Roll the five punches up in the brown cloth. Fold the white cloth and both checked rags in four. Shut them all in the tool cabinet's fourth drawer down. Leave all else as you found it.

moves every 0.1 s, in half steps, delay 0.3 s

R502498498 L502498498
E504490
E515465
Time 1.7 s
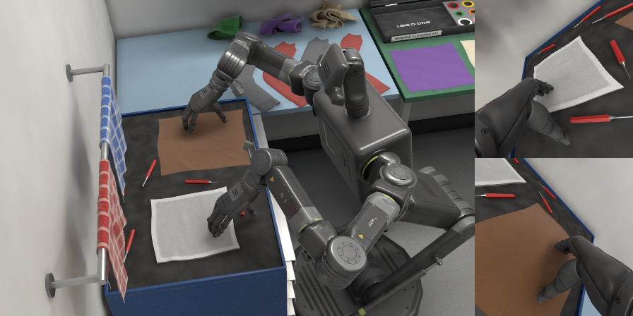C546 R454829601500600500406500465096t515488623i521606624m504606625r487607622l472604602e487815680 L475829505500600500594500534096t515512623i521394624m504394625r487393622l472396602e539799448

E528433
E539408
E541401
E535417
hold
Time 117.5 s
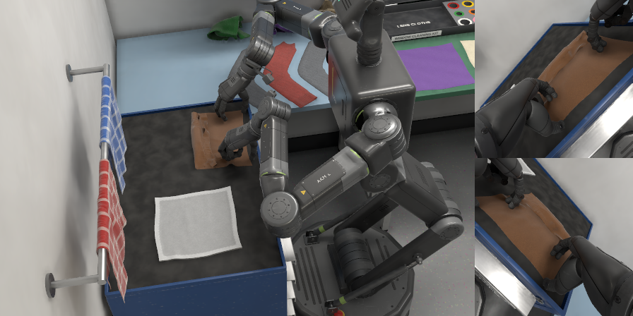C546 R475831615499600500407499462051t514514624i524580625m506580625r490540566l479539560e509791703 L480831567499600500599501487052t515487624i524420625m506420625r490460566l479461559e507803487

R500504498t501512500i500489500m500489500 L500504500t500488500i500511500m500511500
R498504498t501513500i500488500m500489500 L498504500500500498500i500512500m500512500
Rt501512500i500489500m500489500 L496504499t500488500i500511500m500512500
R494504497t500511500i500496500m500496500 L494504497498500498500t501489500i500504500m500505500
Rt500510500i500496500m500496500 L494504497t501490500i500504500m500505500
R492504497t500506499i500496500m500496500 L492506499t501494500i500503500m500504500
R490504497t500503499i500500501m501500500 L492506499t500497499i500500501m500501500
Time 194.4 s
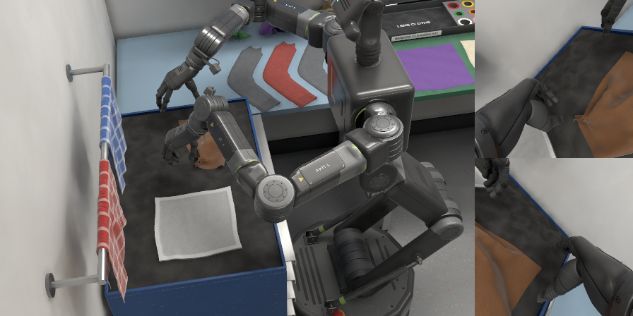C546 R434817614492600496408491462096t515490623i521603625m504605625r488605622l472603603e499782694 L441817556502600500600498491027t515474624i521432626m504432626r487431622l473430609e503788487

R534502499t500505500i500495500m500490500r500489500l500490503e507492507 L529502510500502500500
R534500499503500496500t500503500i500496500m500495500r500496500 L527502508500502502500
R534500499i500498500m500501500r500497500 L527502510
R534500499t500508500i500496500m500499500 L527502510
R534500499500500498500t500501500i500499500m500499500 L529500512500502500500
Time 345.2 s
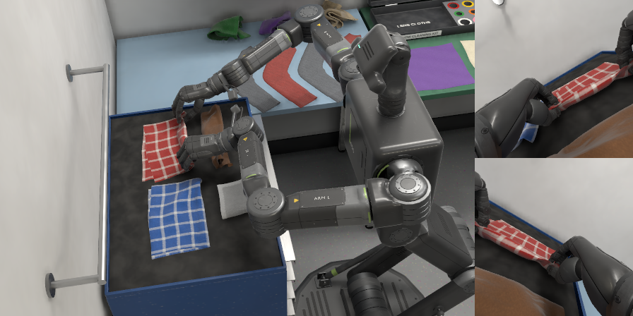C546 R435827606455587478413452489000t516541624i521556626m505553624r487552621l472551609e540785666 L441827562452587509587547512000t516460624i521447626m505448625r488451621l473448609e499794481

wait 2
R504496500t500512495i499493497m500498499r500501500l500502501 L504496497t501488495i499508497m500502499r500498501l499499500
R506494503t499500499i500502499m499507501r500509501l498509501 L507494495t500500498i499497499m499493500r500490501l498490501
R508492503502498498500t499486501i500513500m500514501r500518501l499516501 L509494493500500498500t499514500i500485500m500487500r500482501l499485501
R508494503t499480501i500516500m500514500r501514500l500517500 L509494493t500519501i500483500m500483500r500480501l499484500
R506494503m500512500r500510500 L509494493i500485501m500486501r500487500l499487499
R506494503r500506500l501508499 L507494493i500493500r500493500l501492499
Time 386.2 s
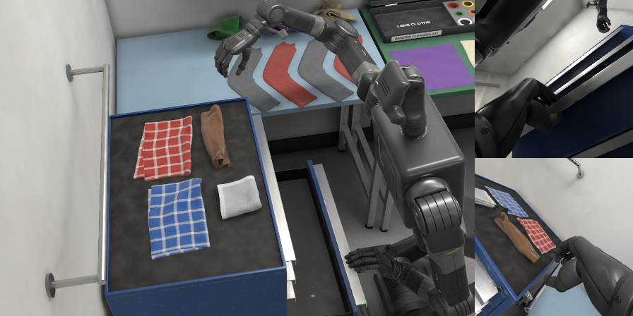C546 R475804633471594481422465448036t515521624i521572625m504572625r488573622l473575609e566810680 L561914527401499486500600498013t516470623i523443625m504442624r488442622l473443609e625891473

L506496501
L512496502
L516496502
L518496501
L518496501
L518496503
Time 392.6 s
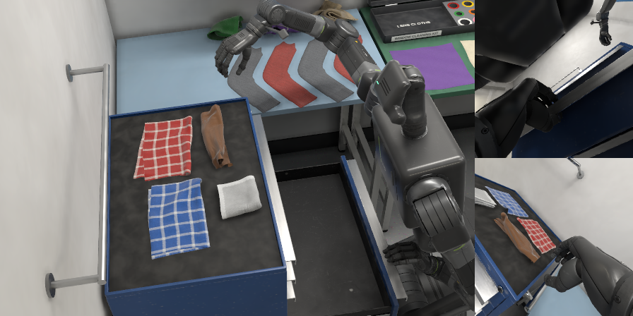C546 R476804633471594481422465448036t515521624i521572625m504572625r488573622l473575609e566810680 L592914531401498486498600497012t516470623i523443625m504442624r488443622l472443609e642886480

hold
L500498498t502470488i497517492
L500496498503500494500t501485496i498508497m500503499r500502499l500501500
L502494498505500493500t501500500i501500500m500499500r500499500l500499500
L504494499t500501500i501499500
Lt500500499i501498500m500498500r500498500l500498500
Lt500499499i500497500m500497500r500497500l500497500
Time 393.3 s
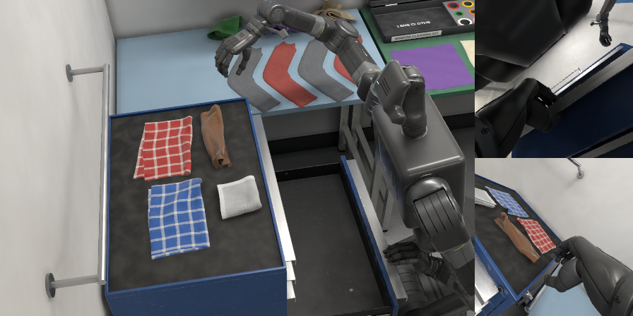C546 R476804633471594481422465448036t515521624i521572625m504572625r488573622l473575609e566810680 L591914531401497486497600497012t516470623i521443625m504442624r488443622l472443609e641887480

Lt500500499i501496500m500496500r500496500l500496500
Lt499506500i500488500m500489500r500490500l500491500
Lt499513500i499484500m500485501r500484500l499484501
Lt498513501m500487501r500486500l499485500
Lt499505501i499493500l500489500
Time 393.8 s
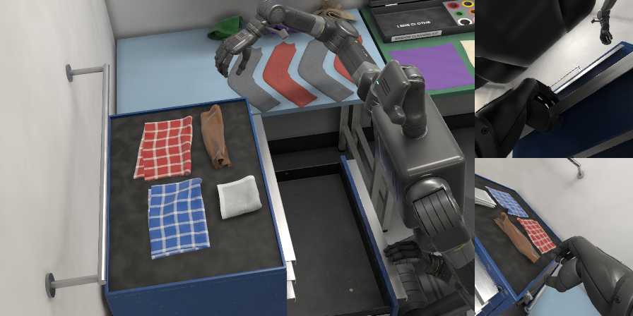C546 R476804633471594481422465448036t515521624i521572625m504572625r488573622l473575609e566810680 L592913531401499486500600499021t517475623i523439625m504439624r488439622l473439609e642886480

Lt500498500i499498500
Lt500496500
hold
hold
hold
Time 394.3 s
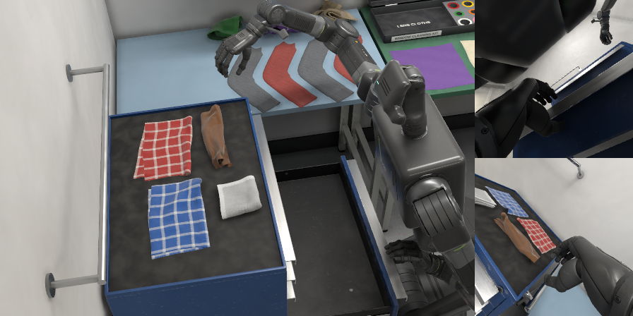C546 R476804633471594481422465448036t515521624i521572625m504572625r488573622l473575609e566810680 L592913531401500486500600499049t515487624i522423625m504423625r488423622l472421609e642886480

L499500496
hold
hold
L500498498
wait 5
L499500496
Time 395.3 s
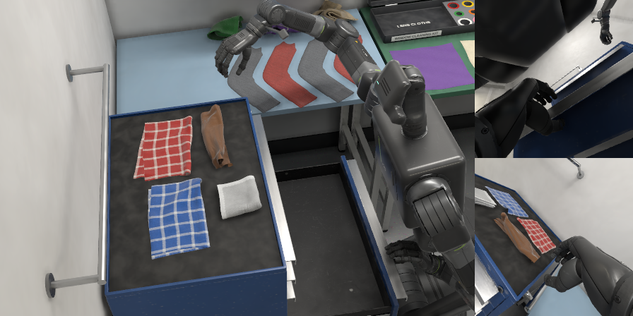C546 R476804633471594481422465448036t515521624i521572625m504572625r488573622l473575609e566810680 L592913531401500486500600499046t515484624i521423625m504423625r488422622l472420609e642886479

hold
L496500497
hold
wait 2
R499498496500498500500 L508498483502502498500e517490492
R497500493502496500500 L519498466e529480482
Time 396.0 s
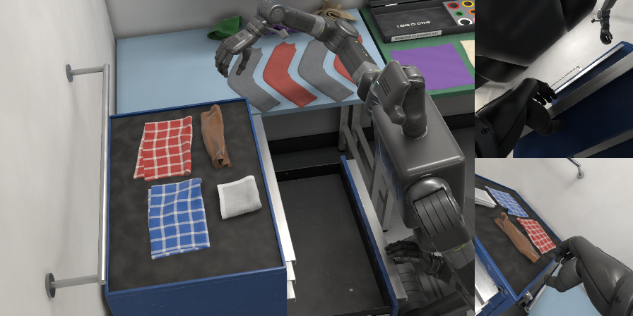C546 R476804633471594481422465448036t515521624i521572625m504572625r488573622l473575609e566810680 L592913530401500486500600499046t515484624i521423625m504423625r488422622l472420609e642886479

R495500491502494498500 L531498442503502496500e543468470
R495500489502492498500 L535498426503502496500e546462462
R496500487502492498500 L536498414501504494500e543456452
R496500487502492498500 L533494412501506494500e536454443
R496498487502492498500 L524482415501510492500e527450425
R493500489502490498500 L517468420500516488500e519440406
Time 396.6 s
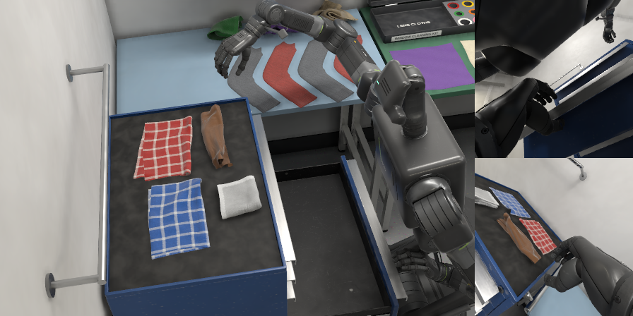C546 R475804632472594481424466445036t515521624i521572625m504572625r488573622l473575609e565809680 L597913521401502488502600500046t515484624i521423625m504423625r488422622l473420609e649881474

R493498489504490499500 L505448438499522482500
R493500489504492499500 L493432461499528476500
R496500487502492498500 L485424478500530474500
R496502487502492498500 L480424487498530473500
R495500489502490498500 L464436501496528473500
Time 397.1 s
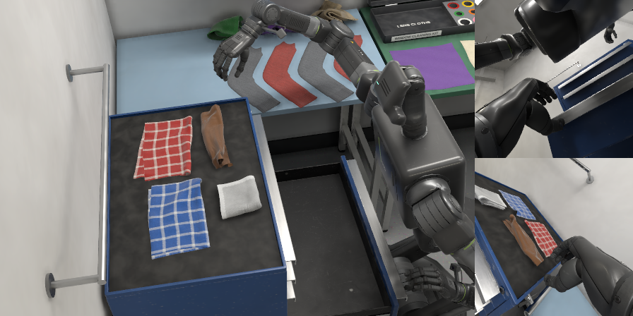C546 R475804629475595481428468439036t515521624i521572625m504572625r488573622l473575609e562809679 L602908502401511499511599499046t515484624i521423625m504423625r488422622l472420609e655867454

R495500489502490498500 L447450515496528473500
R495500489502492498500 L433468531495526477500
R496500487504492499500 L425482542493522479500
R495500489504492499500 L420490549491520480500
R495498489502490498500 L420490549491520480500
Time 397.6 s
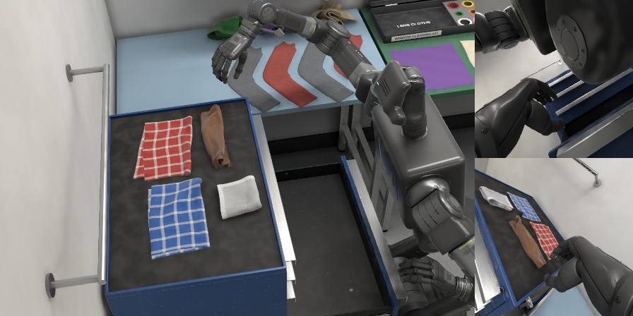C546 R474804627477595481432470433036t515521624i521572625m504572625r488573622l473575609e558809677 L596893502409534522533594491046t515484624i521423625m504423625r488422622l472420609e648848430

R495500489502492498500 L418492549493520481500
R496500487502492498500 L418492549493520479500
R496500487502492498500 L418492549493520479500
R496498487502490498500 L418492551491520480500e494536517
R495500489502490498500 L421492555490522482500e503552533
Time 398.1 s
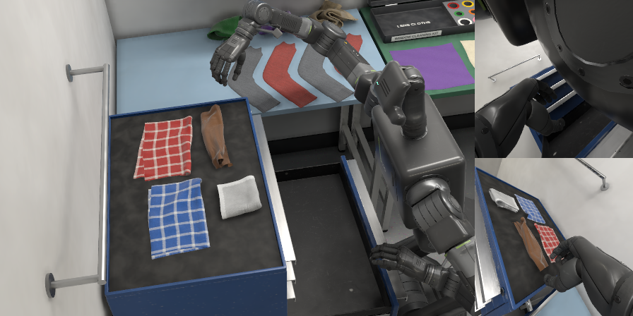C546 R474804625480596482437473427036t515521624i521572625m504572625r488573622l473575609e555808676 L578890513421551534546586478046t515484624i521423625m504423625r488422622l472420609e641847425

R497500490502492498500 L429492559490522484500
R497502492502494498500 L444490555493520489500
R497498492502494498500 L455488548497516495500
R499498492502494498500 L460488543496514497500
R497498490502494498500 L457492544495516495500
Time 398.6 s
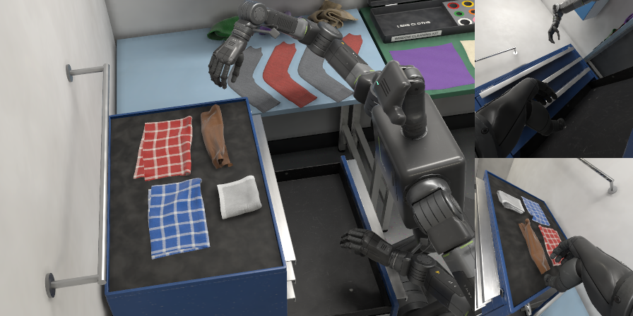C546 R473805622483597482442475423036t515521624i521572625m504572625r488573622l473575609e552807674 L560890527438566542554575462046t515484624i521423625m504423625r488422622l472420609e640857431

R495498489502494500500 L452492552493520493500e358548488
R495500489502492498500 L447494559491522491500e352546505
R497500490502492498500 L444492567491524491500e344538518
R499498490502492498500 L444490569491526491500e331522522
R497498490502492498500 L441488570491526491500e328506528
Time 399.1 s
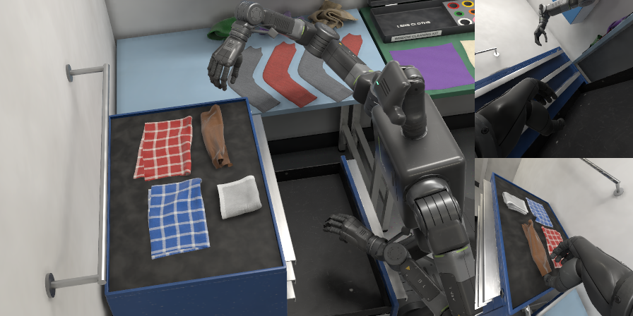C546 R472805620484597483445477419036t515521624i521572625m504572625r488573622l473575609e549807673 L550887539447571547551571451046t515484624i521423625m504423625r488422622l472420609e623870434

R497498490502492498500 L449488561491522493500e352492529
R499498492502494500500 L469492536495514495500e412490520
Le469494506
hold
hold
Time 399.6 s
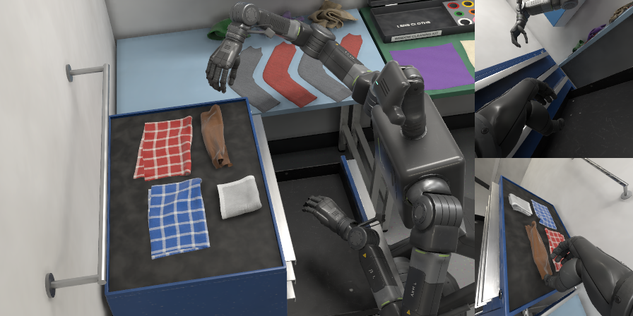C546 R471805618487598484451479415036t515521624i521572625m504572625r488573622l473575609e546806671 L537886556463578550545563436046t515484624i521423625m504423625r488422622l472420609e585875440

hold
hold
hold
R502498500
hold
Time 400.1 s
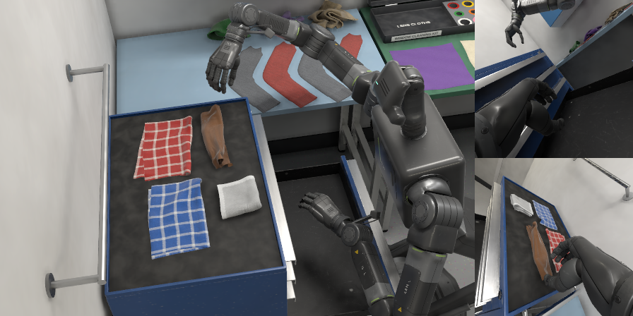C546 R471805618487598484452480415036t515521624i521572625m504572625r488573622l473575609e546806671 L536885557465579551544562435046t515484624i521423625m504423625r488422622l472420609e581874441

hold
hold
R501498494502498500500t500496500i500504500m500505500r500504500l500504500 L480492525496510497500t500504500i500495500m500495500r500495500l500496500
R499498490502494498500t500490500i500510500m500510500r500510500l500509500 L458484551493518493500t500510500i500490500m500490500r500490500l500490500
R498498488502492498500t500485500i500514500m500515500r500514500l500514500 L447460559489522492500t500514500i500486500m500486500r500486500l500487498
R497500490502490498500t500484500i500515500m500515500r500516500l500514499 L457440544485520492500t500511500
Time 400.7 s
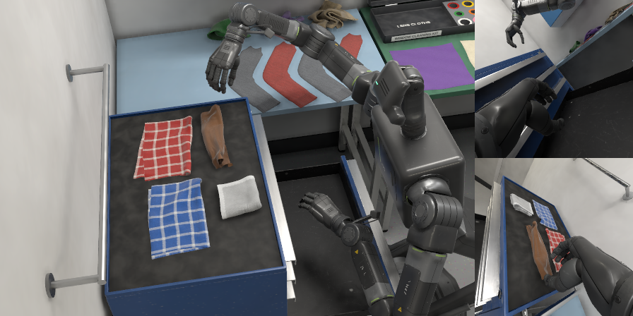C546 R471805618487598484452480415036t515521624i521572625m504572625r488573622l473575609e546806671 L536885558465579551544562435046t515484624i521423625m504423625r488422622l472420609e581874441

R500498488502490498500 L474418525485518492500e376398521
R502496486504490499500r500505500l500504499 L487408508483514494500e395386513
R502496486504492499500 L494404501485512494500
R502498488504492499500 L493400503485512494500
R499498490502492498500 L493402505485512494500
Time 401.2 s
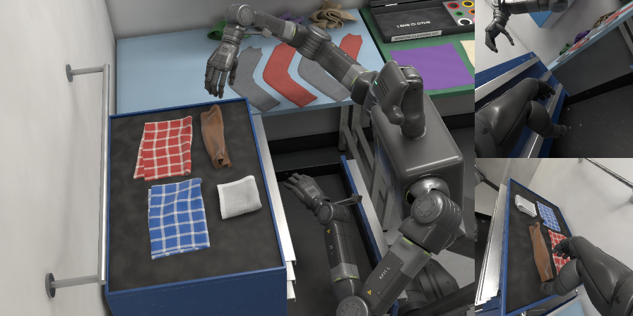C546 R470806616489598485457482411073t515503624i521591625m504591625r487592622l473592608e543806669 L527876568477585548536553423075t515498624i521408625m504408625r488408622l473406608e552860449

R499498490502492498500 L491404505483512494500
R500498488502492500500 L492406503483512494500
R500498486502490500500 L492402503483512494500
R500498488502490498500 L493402503485510494500
R500498488502490498500 L492404503485510494500
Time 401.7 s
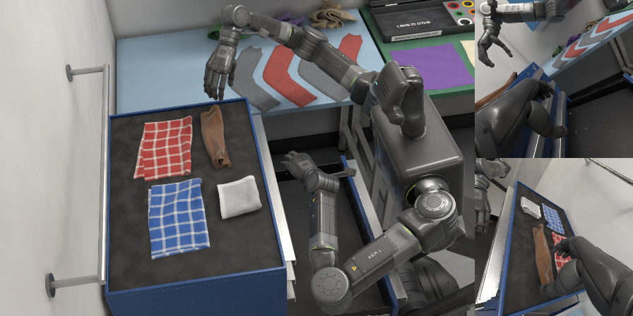C546 R470806614492599487463485408076t515501624i521592625m504592625r487593622l473594607e539805666 L525853569486592537530540413076t515499624i521408625m504408625r488407622l473406607e535832452

R500498488502492498500 L488408496485512494500e493418523
R500498488502492498500 L482412487485512494500
R500498488504492499500 L473426466486510496500
R500498488504490499500 L461444448490508497500
R500498488502492500500 L453458435492506497500
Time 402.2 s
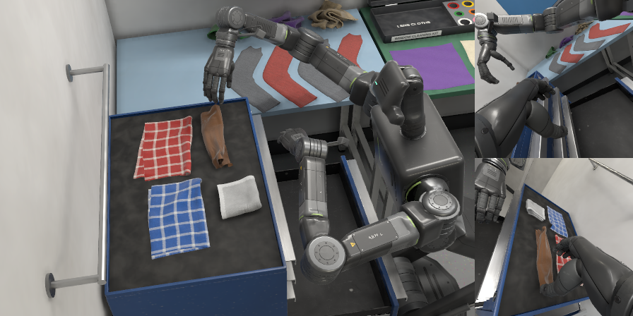C546 R469806611493599488471486405076t515501624i521592625m504592625r487593622l473594607e536804663 L522831569494597525524525406076t515499624i521408625m504408625r488407622l473406607e530809458

R500498488502492498500 L449460430494504497500
R500498488502492498500 L449464432494504499500
R500496488504490499500 L449462432492504499500
R502498488502490500500 L449464432492506499500
R500498488502492500500 L449464430492506499500
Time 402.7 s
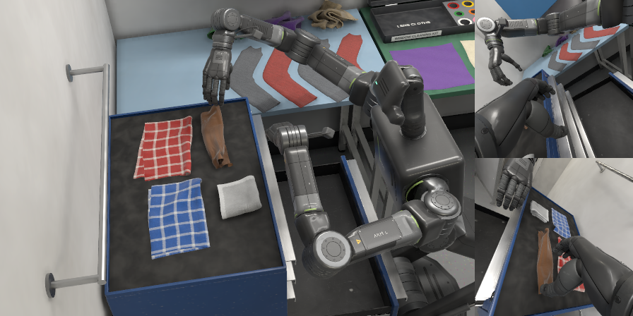C546 R469806609495599490477489403076t515501624i521592625m504592625r487593622l473594607e533803660 L513818557498599517518517403076t515499624i521408625m504408625r488407622l473406607e532802455

R499498490502492498500 L451466430494504501500
R499498490504492499500 L452470428492504501500e507482493
R502498488504490499500 L454482425492502499500e507486491
R500498488502492498500 L452492423492502499500e505492493
R500496488502490498500 L453498421492500499500e505494493
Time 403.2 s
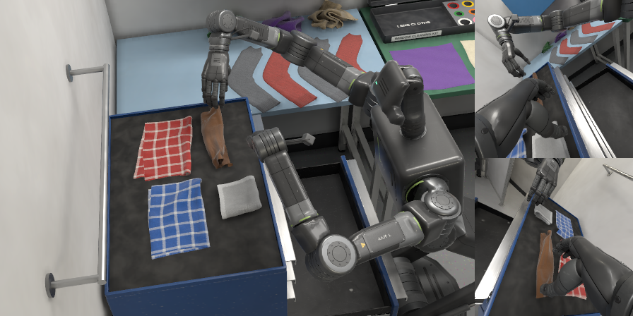C546 R468806607497600491484491402076t515501624i521592625m504592625r487593622l473594607e530802657 L500809541499599511514511402076t515499624i521408625m504408625r488407622l473406607e534801452

R500498488502492498500 L456500423492500499500
R501498490502492500500 L461502430492500499500
R501498490502494500500 L468502439494500501500
R501498492502494500500 L476502454494500501500
L483500465
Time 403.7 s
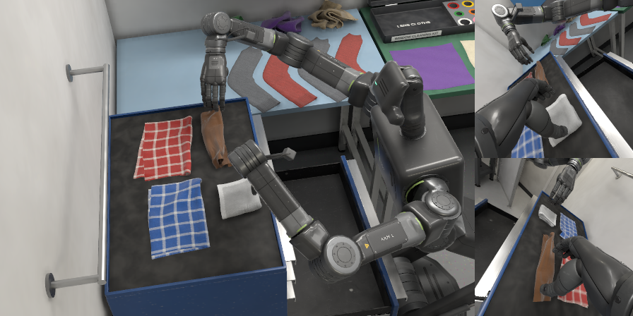C546 R468806604499600494492494401076t515501624i521592625m504592625r487593622l473594607e527801654 L488807522500600505513504401076t515499624i521408625m504408625r488407622l473406607e536798449

L493500481
hold
L502498498
hold
hold
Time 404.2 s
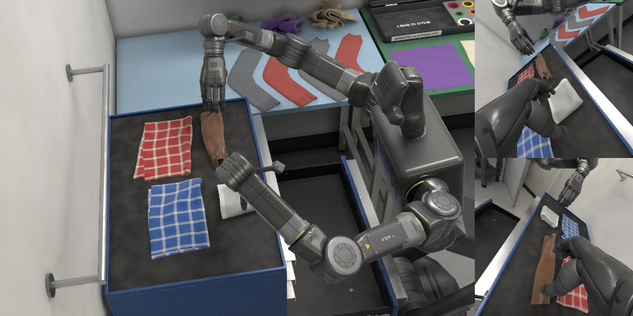C546 R467807603500600495496495400076t515501624i521592625m504592625r487593622l473594607e526800652 L482808512501600501513501401076t515499624i521408625m504408625r488407622l473406607e536798449

hold
hold
R505496497 L506496499
hold
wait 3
B504498500
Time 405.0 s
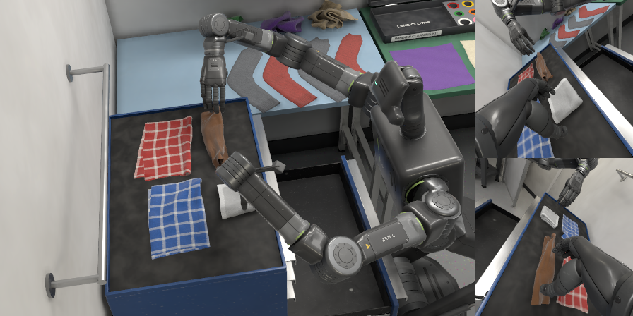C546 R468807603500600495496495400076t515501624i521592625m504592625r487593622l473594607e526800652 L482808512500600501513500401076t515499624i521408625m504408625r488407622l473406607e536798449

B514493499
B528487497
R492504503500500498500 B538482496
B542480496
B538482497
B527487498
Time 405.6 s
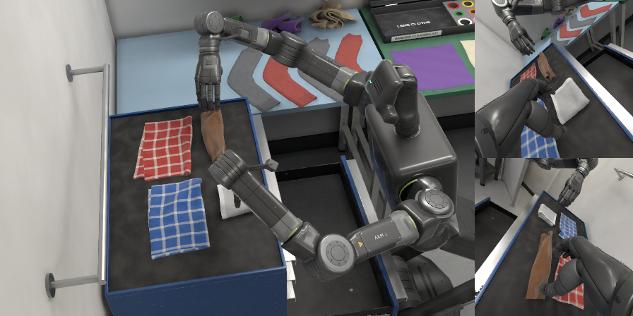C546 R461806606499600495495495400076t515501624i521592625m504592625r487593622l473594607e521800654 L475807514500600501512501401076t515499624i521408625m504408625r488407622l473406607e530798451

hold
hold
hold
L502498496500500500500
R490508501
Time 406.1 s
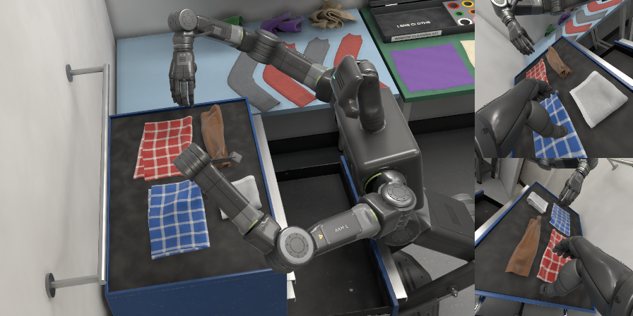C546 R445807613500600495494495400076t515501624i521592625m504592625r487593622l473594607e505800661 L458808521501600500511500401076t515499624i521408625m504408625r488407622l473406607e513798456

L492506503
hold
hold
hold
hold
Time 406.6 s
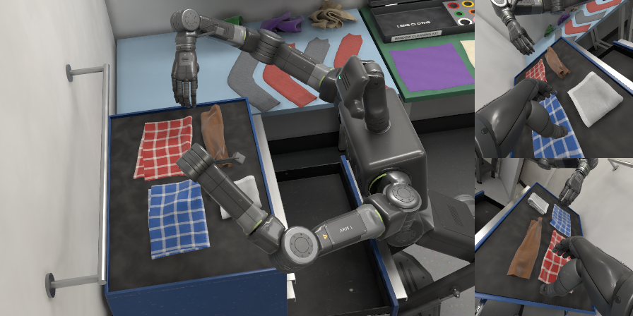C546 R446807612500600495494495400076t515501624i521592625m504592625r487593622l473594607e505800660 L459809520501600500511500401076t515499624i521408625m504408625r488407622l473406607e513798457

hold
E500497
E500479
E500451
E500425
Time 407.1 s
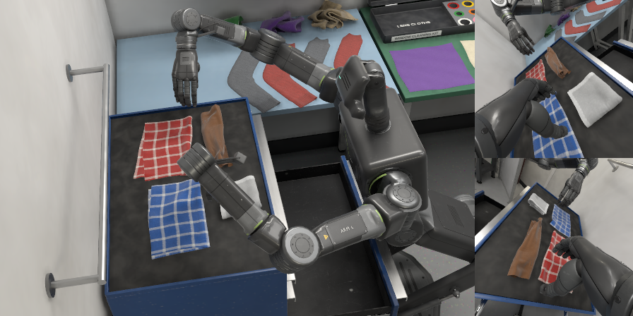C546 R446807612500600495494495400076t515501624i521592625m504592625r487593622l473594607e505800660 L460808520501600500511500401076t515499624i521408625m504408625r488407622l473406607e513798457

E500416
E500429
hold
hold
hold
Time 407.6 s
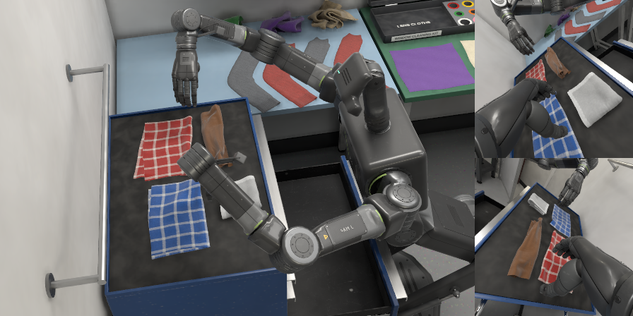C546 R446807612500600495494495400076t515501624i521592625m504592625r487593622l473594607e505800660 L460808520501600500511500401076t515499624i521408625m504408625r488407622l473406607e513798457

hold
hold
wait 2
R497500490 L496502498
R491506479502498500500 L489506494
R480514465502496500500 L477514493500498500500
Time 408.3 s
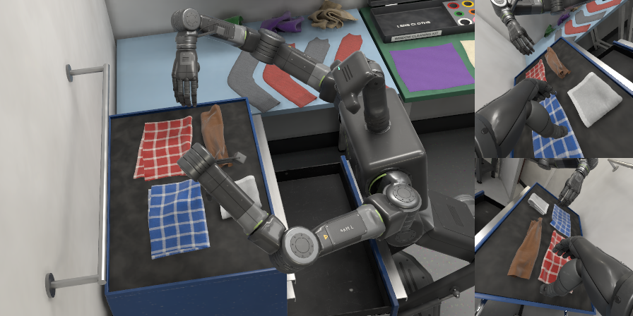C546 R446807612500600495494495400076t515501624i521592625m504592625r487593622l473594607e505800660 L460808520501600500511500401076t515499624i521408625m504408625r488407622l473406607e513798457

R473518456502496500500 L469518490
R470518450502496500500 L467520492500498500500
R470518450502496500500 L467518492500498502500
R472518450502494500500 L467518492
R472520452504494501500 L467518492500498502500
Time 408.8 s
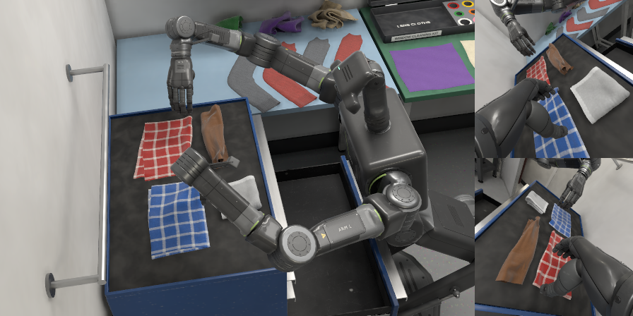C546 R442810605500600496497496400076t515501624i521592625m504592625r487593622l473594607e502801656 L455811519501600500512500401076t515499624i521408625m504408625r488407622l473406607e512799459

R470520452 L467520492500498500500
R470520450502496502500 L467520492
R470520450502496502500 L469524492500498502500
R472520452502496502500 L473526492500498502500
R475526456502496500500 L481530493
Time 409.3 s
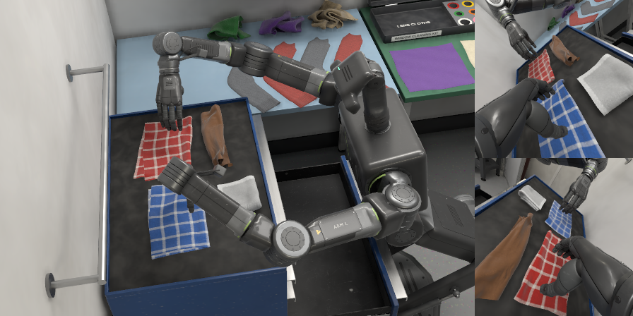C546 R435814595501600498500498400076t515501624i521592625m504592625r487593622l473594607e495800644 L447816517500600500514500401076t515499624i521408625m504408625r488407622l473406607e509800463

R479534463502496500500 L487532494500498500500
R487540476 L494534497
R495540489e495516495 L500530500
R502532498 L504522501
R504522501 L504514501
